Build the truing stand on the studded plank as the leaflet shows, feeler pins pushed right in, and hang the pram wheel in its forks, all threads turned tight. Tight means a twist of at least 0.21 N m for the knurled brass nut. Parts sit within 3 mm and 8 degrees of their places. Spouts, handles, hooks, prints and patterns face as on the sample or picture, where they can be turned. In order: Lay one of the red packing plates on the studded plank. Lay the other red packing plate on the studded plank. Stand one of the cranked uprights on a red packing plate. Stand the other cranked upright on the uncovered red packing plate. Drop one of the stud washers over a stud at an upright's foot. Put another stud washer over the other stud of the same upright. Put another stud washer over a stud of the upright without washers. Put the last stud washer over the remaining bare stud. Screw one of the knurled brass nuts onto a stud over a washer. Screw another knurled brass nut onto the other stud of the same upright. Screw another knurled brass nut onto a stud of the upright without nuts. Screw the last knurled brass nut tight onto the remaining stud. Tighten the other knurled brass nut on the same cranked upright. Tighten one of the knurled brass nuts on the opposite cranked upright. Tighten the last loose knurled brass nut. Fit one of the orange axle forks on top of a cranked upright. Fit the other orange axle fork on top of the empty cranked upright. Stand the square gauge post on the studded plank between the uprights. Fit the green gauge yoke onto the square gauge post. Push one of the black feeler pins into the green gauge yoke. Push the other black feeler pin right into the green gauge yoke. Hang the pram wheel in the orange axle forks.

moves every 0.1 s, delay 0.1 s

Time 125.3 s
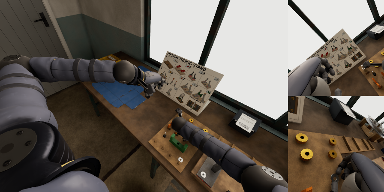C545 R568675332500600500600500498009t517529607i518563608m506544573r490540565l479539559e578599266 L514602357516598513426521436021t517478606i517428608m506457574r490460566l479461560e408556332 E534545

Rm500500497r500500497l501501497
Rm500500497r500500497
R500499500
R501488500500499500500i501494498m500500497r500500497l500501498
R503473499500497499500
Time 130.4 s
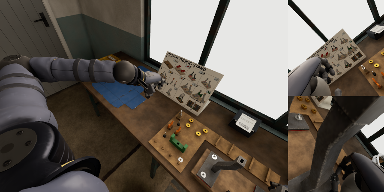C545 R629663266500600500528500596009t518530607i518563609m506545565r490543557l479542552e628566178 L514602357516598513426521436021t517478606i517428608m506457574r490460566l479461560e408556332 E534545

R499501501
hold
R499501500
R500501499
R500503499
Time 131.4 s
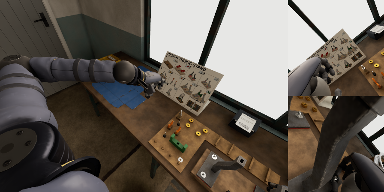C545 R629666266500600500528500596010t517529608i518562609m506545565r490543557l479542552e628568179 L514602357516598513426521436021t517478606i517428608m506457574r490460566l479461560e407556332 E534545

hold
hold
Rt500502499i501497499
Rt501500500i500499500
Rt500498500i500502500
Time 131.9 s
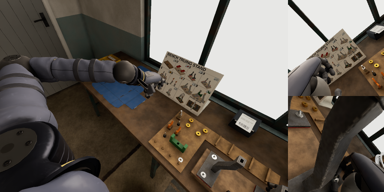C545 R629666266500600500528500596010t517529607i518562609m506545565r490543557l479542552e628568180 L514602357516598513426521436021t517478606i517428608m506457574r490460566l479461560e408556332 E534545

Rt499496501i499503500
Rt499495500i499507500m500500501r500500501l500500501
Rt500494500i499508499m500499505r500500502l500499502
Rt500497499m500499507r500497504l501497503
Rm500500506r500498504l501498503
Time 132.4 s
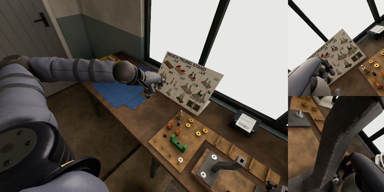C545 R629666266500600500528500596019t517523608i517570608m506544568r490542559l478541554e628568180 L514602357516598513426521436021t517478606i517428608m506457574r490460566l479461560e408556332 E534545

Rt500500499m500500504r500500502l500500502
Rm500500503r500500502l500500502
Rr500500502l500499502
Rl501499503
R500497500r500500502
R500493500r500500502
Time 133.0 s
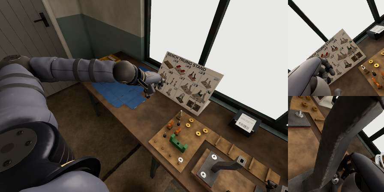C545 R629666266500600500528500596021t517522606i517572608m506544574r490541564l479538558e628568180 L514602357516598513426521436021t517478606i517428608m506457574r490460566l479461560e408556332 E534545

R500487499
R500481499r500500501
R500482500
R500490500
hold
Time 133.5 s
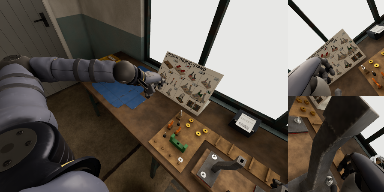C545 R629659266500600500528500596021t517522606i517572608m506544574r490541566l479539559e628565177 L514602357516598513426521436021t517478606i517428608m506457574r490460566l479461560e408556332 E534545

hold
hold
hold
R500486501500501500500
R499471502500503500500
R499456504501506500500
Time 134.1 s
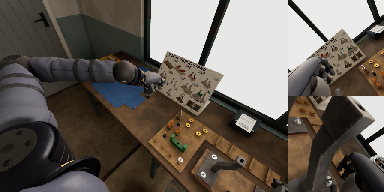C545 R629657266500600500528500596021t517522606i517572608m506544574r490541566l479539559e628564176 L514602357516598513426521436021t517478606i517428608m506457574r490460566l479461560e407556332 E534545

R498449508500508500500
R496448516500509500500
R495452526500510500500e506493514
R493460536500512500500e511495531
R492467544499513500500e514496543
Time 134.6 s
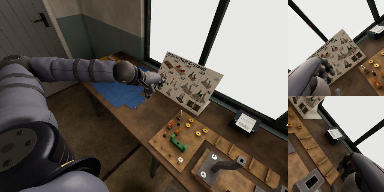C545 R628632273500600501542499591021t517522606i517572608m506544574r490541566l479539559e628558174 L514602357516598513426521436021t517478606i517428608m506457574r490460566l479461560e408556332 E534545

R490476549500513500500e512499556
R486482551500514500500e509501562
R477488548500514500500e505501563
R468491543500515500500
R458496533500515500500
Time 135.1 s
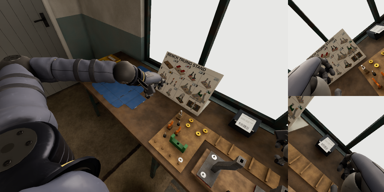C545 R620619297500600500563500578021t517522606i517572608m506544574r490541566l479539559e633558202 L514602357516598513426521436021t517478606i517428608m506457574r490460566l479461560e407556332 E534545

R450501522500515500500
R446505510500516500500e485509555
R445508503500516500500e482509552
R445509499500516499500
R444510498500515500500e473515550
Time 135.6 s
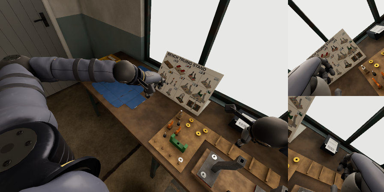C545 R595620308500600500583500556021t517522606i517572608m506544574r490541566l479539559e627561233 L514602357516598513426521436021t517478606i517428608m506457574r490460566l479461560e408556332 E534545

R444510498500515500500e469506551
R445512498500515500500e465493552
R447516498500515500500e460491550
R450522498500515500500e457499544
R457532498500514501500e459511534
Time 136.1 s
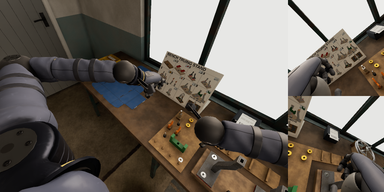C545 R565626307501600501595499532021t517522606i517572608m506544574r490541566l479539559e609563260 L514602357516598513426521436021t517478606i517428608m506457574r490460566l479461560e408556332 E534545

R465541498500513501500e463525523
R476548498500512501500e470535512
R486552499500511500500e475537505
R494555500500509500500e481538498
R498554500500508501500e485539492
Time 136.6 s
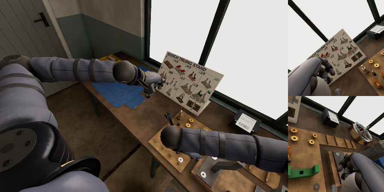C545 R549649306501600501600499509021t517522606i517572608m506544574r490541566l479539559e591576271 L514602357516598513426521436021t517478606i517428608m506457574r490460566l479461560e408556332 E534545

R500547499500506501500e488539488
R501536499500504500500e490531489
R500520499e494517493
R500506500
hold
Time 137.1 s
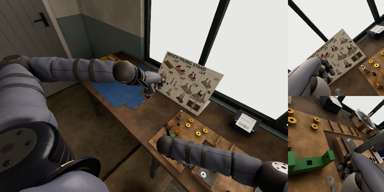C545 R548670306501600500600499499021t517522606i517572608m506544574r490541566l479539559e584593266 L514602357516598513426521436021t517478606i517428608m506457574r490460566l479461560e407556332 E534545

hold
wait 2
R500507500e498509496
R501514501e496516492
R501515500e496514493
R500510500
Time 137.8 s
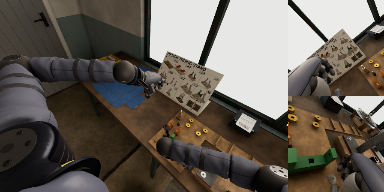C545 R549673306500600500600500499021t517522606i517572608m506544574r490541566l479539559e584596265 L514602357516598513426521436021t517478606i517428608m506457574r490460566l479461560e408556332 E534545

hold
R500501500
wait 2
Rt501505500i501495500
hold
Ri500495500
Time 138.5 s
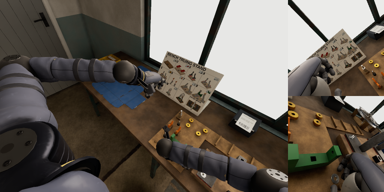C545 R549676306501600500600499499019t517523607i517571607m506544574r490541566l479539559e583598264 L514602357516598513426521436021t517478606i517428608m506457574r490460566l479461560e408556332 E534545

R500499500t500502500i500495500
hold
R500500500t500502500i501495500
Rt500503500i501495500
Rt500503500i500495500
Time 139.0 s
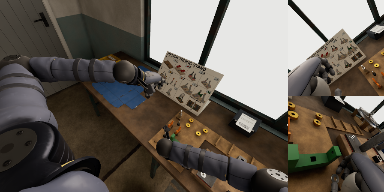C545 R549676306500600500600500499010t517528607i518563608m506544574r490541566l479539559e583598264 L514602357516598513426521436021t517478606i517428608m506457574r490460566l479461560e408556332 E534545

Rt500501499i500499499
Rt500503498i500497498m500500497r500500497l500501498
R500500499l501500497
Rt500504498i501495498m500500497r500500497l501500497
Ri501494498m500500497r500500497l500500497
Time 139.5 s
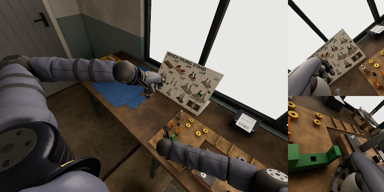C545 R549676306500600500600500499009t518529607i518563608m506544572r490541563l479539558e583598264 L514602357516598513426521436021t517478606i517428608m506457574r490460566l479461560e408556332 E534545

Rm500500497r500500497
Rm500500497r500500497l500501498
R500493499
R501480498m500500497r500501498l500501498
R504469489
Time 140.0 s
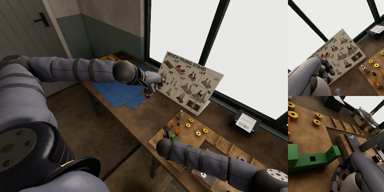C545 R549675306500600500600500499009t518529607i518563609m506544568r490540559l479540554e584598264 L514602357516598513426521436021t517478606i517428608m506457574r490460566l479461560e408556332 E534545

R509464475
R512467462t499503498m500501499r499501499l500501499e531489487
R515473455e532490483
R517480452e531487483
R520484451e530483483
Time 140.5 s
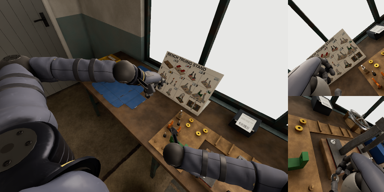C545 R553658292500600501600500499009t518529607i518563609m506545565r490542558l478541552e597592259 L514602357516598513426521436021t517478606i517428608m506457574r490460566l479461560e407556332 E534545

R524487452e531482480
R529489454e533485473
R535491457e535485465
R540493462e535482459
R544495467e535477454
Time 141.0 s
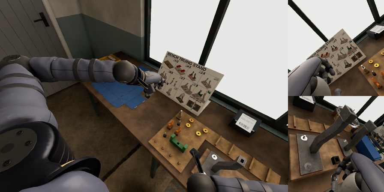C545 R567651267500600501600500499009t518529607i518563609m506545565r490542557l478541552e614584246 L514602357516598513426521436021t517478606i517428608m506457574r490460566l479461560e408556332 E534545

R546498472e532475450
R548500475e528472446
R550501478e523476437
R550505479500501500500e515488427
R549511479e507493430
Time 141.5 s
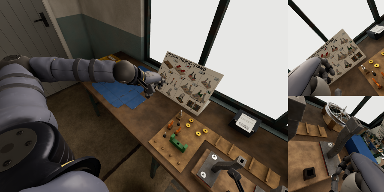C545 R592650252500600500600500499009t518529607i518563609m506545565r490542557l478541552e630571217 L514602357516598513426521436021t517478606i517428608m506457574r490460566l479461560e408556332 E534545

R540518483e501498449
R523525490e497508474
R509522497e497511492
R503511500
hold
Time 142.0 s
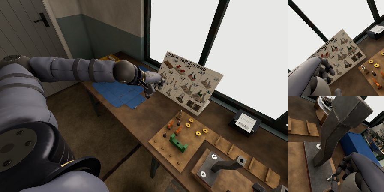C545 R609660245500600500600500498009t518529607i518563609m506545565r490542557l478541552e630572195 L514602357516598513426521436021t517478606i517428608m506457574r490460566l479461560e407556332 E534545

R499500499500500500500
hold
hold
hold
R500502501
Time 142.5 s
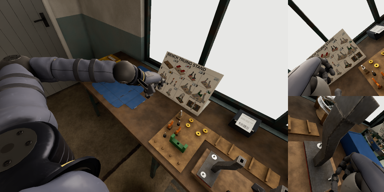C545 R609661245500600500600500498009t518529607i518563609m506545565r490542557l478541552e630572195 L514602357516598513426521436021t517478606i517428608m506457574r490460566l479461560e407556332 E534545

R500504501t498503498i501493496
R500504501
R500503501
R500502501
hold
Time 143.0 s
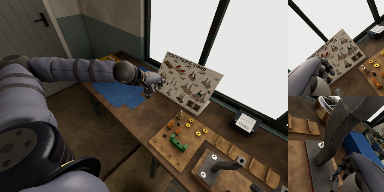C545 R609662246500600500600500498009t518529607i518563608m506545565r490542557l478541552e630573196 L514602357516598513426521436021t517478606i517428608m506457574r490460566l479461560e408556332 E534545

R499500500
hold
R499500499
hold
R499501499
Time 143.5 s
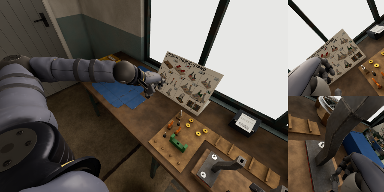C545 R608663246500600500600500498009t517530607i518562608m506545565r490542557l478541552e630574196 L514602357516598513426521436021t517478606i517428608m506457574r490460566l479461560e407556332 E534545

R500500499
hold
R501500500
hold
R501501501
R500501501
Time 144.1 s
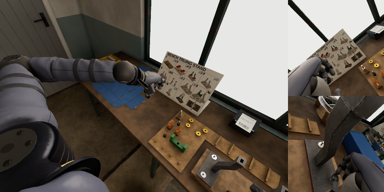C545 R609663246500600500600500498009t517530607i518562608m506545565r490542557l478541552e630573196 L514602357516598513426521436021t517478606i517428608m506457574r490460566l479461560e408556332 E534545

R499500501
R499500501
hold
R499501500
R499502500
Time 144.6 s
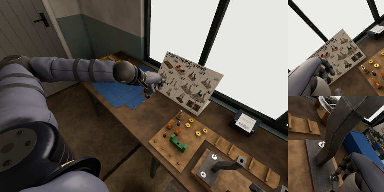C545 R609663246500600500600500498009t517530607i518562608m506545565r490542557l478541552e630574197 L514602357516598513426521436021t517478606i517428608m506457574r490460566l479461560e407556332 E534545

R500504500
R500505500
R500506500
R500506500
R499504500
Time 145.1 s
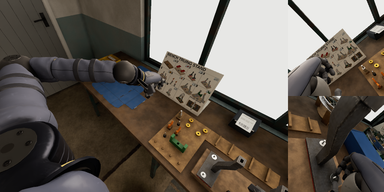C545 R609665246500600500600500498009t517530607i518562608m506545565r490542557l478541552e630575197 L514602357516598513426521436021t517478606i517428608m506457574r490460566l479461560e408556332 E534545

R499502500
hold
R500500500
Rt500502499i501494497
Rt500501500i500497499
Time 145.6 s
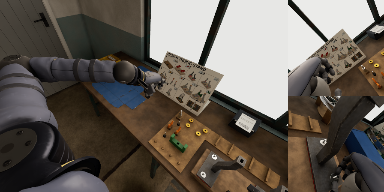C545 R609666246500600500600500498009t517530607i518562608m506545565r490542557l478541552e630575197 L514602357516598513426521436021t517478606i517428608m506457574r490460566l479461560e408556332 E534545

Rt500499500i500501500
Rt500498500i500502500
Rt500497500i500503500
Rt500492501i499509500m500499503r500500502l500499502
Rt500494501m500499505r500500504l501498503
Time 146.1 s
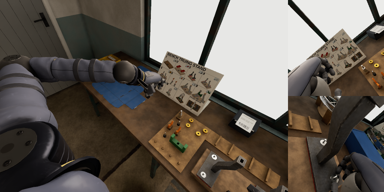C545 R609666246500600500600500498013t517527607i518565608m506545565r490542557l478541552e630575197 L514602357516598513426521436021t517478606i517428608m506457574r490460566l479461560e408556332 E534545

Rt500497499m500500506r500499503l501498506
Rm500500506r500500502
Rt500500499r500500502
Rr500500502l500500502
R500497500m500500501r500500502
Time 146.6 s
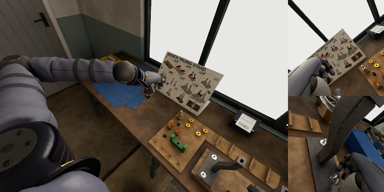C545 R609666246500600500600500498020t517522606i517572608m506544573r490542562l479539558e630575197 L514602357516598513426521436021t517478606i517428608m506457574r490460566l479461560e408556332 E534545

R500493500r500500502
R500486500
R500480500
R500483500r500499501
R500492500
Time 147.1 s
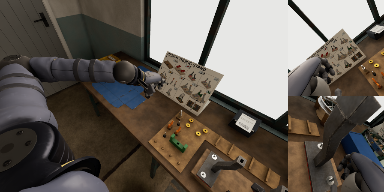C545 R609660246500600500600500498021t517522606i517572608m506544574r490541565l478539559e630573195 L514602357516598513426521436021t517478606i517428608m506457574r490460566l479461560e408556332 E534545

R500498500r500499501
Re501498502
hold
hold
hold
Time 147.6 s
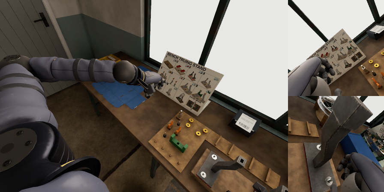C545 R609658246500600500600500498021t517522606i517572608m506544574r490540566l478539559e631572195 L514602357516598513426521436021t517478606i517428608m506457574r490460566l479461560e408556332 E534545

E491502
E469506
E436512
E403518
E375523
E360526
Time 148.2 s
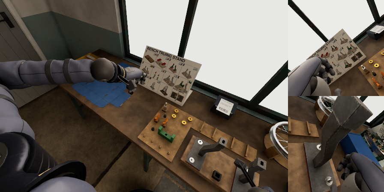C548 R603658269500600500598500519021t517522606i517572608m506544574r490540566l478539559e635571223 L487601357513598516441521422021t517478606i517428608m506457574r490460566l479461560e388555310 E522548

E357526
E368524
E392520
E426514
hold
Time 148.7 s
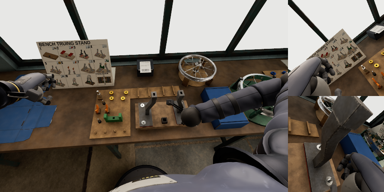C555 R553655328500600500562500579021t517522606i517572608m506544574r490540566l478539559e607568314 L408599319499598521507521402021t517478606i517428608m506457574r490460566l479461560e364553219 E481555

hold
hold
hold
hold
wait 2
Rt500500501i500501502
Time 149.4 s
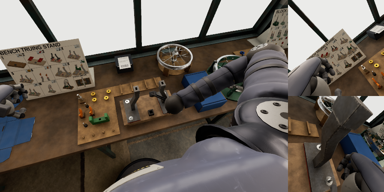C557 R540655334500600500550500587021t517522606i517572608m506544574r490540566l478539559e595568329 L397599306496598520520521404021t517478606i517428608m506457574r490460566l479461560e367552201 E473557

Rt501495508i499507510
Rt501483516i498520516
Rt501473516i498526513
Rt498472507i500520505
Rt498484500i501510499
Rt498492498i501506498
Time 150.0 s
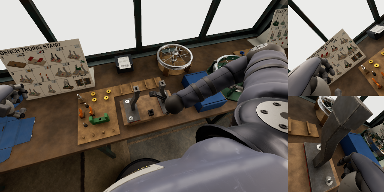C557 R540655334500600500550500587061t517495625i514600625m506544574r490540566l478539559e595568329 L397599306496598520520521404021t517478606i517428608m506457574r490460566l479461560e367552201 E473557

Ri500504499
hold
hold
hold
R500497500e500496500 L500496500e500497500
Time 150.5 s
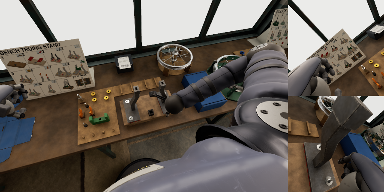C557 R540655334500600500550500587072t515487623i515606624m506544574r490540566l478539559e595568329 L397599306496598520520521404021t517478606i517428608m506457574r490460566l479461560e367552201 E473557

R500489500e500489500 L500489500e500489500
R500481500e500481501 L500481500e500481500
R501475499e502478500 L500476499e500479500
R500477500e502480499 L500477499e500481500
R500478500e501480499 L500478500e500481500
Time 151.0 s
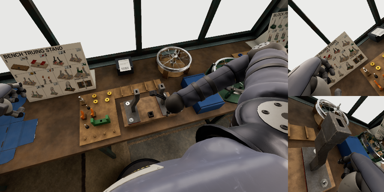C557 R540653334500600500550500587072t515487623i515606624m506544574r490540566l478539559e595568329 L397597306496598520520521404021t517478606i517428608m506457574r490460566l479461560e367552201 E473557

R500480500e499479500 L500479500e500479501
R500479500e500478500 L500479500e500478501
R500481499e499479501 L500481500e500478501
R500486499e497482501 L500486500e500481501
hold
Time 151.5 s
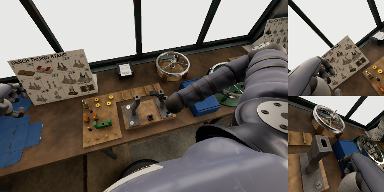C557 R540654334500600500550500587072t515487623i515606624m506544574r490540566l478539559e595568329 L397597306496598520520521404021t517478606i517428608m506457574r490460566l479461560e367553201 E473557

hold
hold
hold
hold
R499485501500498500500t500511502i500495502
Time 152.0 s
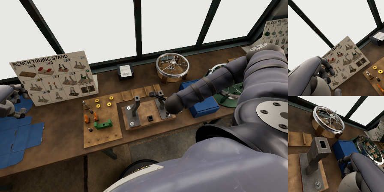C557 R540655334500600500550500587072t515487623i515606624m506544574r490540566l478539559e595568329 L397599306496598520520521404021t517478606i517428608m506457574r490460566l479461560e367552201 E473557

R496470503500496500500t500517502i500489502
R489459507500495500500i500489501
R480456512500493500500t500510500i500488500
R470460518500491500500t500509500i500490500e488483511 L500500500
R462468523500490500500t500511500i500488500e476485517
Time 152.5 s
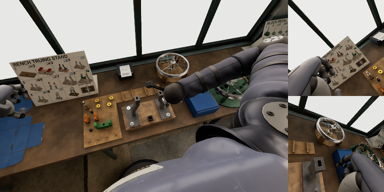C557 R533638338500600500542500591046t515506625i515590625m506544574r490540566l478539559e597562329 L397599306496598520520521404021t517478606i517428608m506457574r490460566l479461560e367552201 E473557

R456476527500490499500t500511500i500489500
R453482528500489500500t500509500i500489500
R453486528500488500500t500501500i500497500
R453489527500488500500t500505499i501493499m500500497r500500497l501501498e467493515
R451491525500487501500t500499500i500499500m500500501r500500501l501500500e465491514
